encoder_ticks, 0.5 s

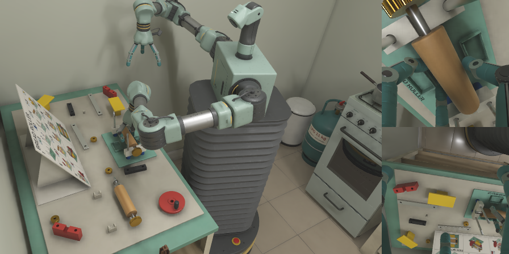R joints 107 59 -83 118 -120 132 103, 400 -299 1099, 0 0 -100, 0 100 0, 142, tips 0 -82 147, 71 41 147, -71 41 147. L joints 81 15 -93 104 -144 108 78, 474 15 881, 17 4 -99, 90 39 17, 49, tips 0 34 147, 27 -18 147, -23 -21 148. Torso joints 369. Base. Camera 480 1108 1847, -19 -75 -63, -98 17 9
3266,2725,1100,3387,678,3549,3217,142,0,-82,147,71,41,147,-71,41,147,2970,2221,991,3229,407,3280,2937,49,0,34,147,27,-18,147,-23,-21,148,369,0,0,2048

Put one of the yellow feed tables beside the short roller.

3189,2601,1108,3319,650,3489,3298,142,0,-82,147,71,41,147,-71,41,147,3072,2224,1036,3249,485,3347,2906,80,0,47,147,41,-25,147,-42,-25,147,369,0,0,2048
